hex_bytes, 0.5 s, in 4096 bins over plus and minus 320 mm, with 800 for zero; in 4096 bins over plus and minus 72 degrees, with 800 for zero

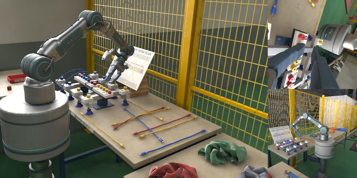R -149 551 1666, -47 71 -52, -57 -70 -43, 24. Base. Camera 1599, 1 34 94, 100 -4 0

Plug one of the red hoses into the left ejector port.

B097889B4877808C74BB2800800800
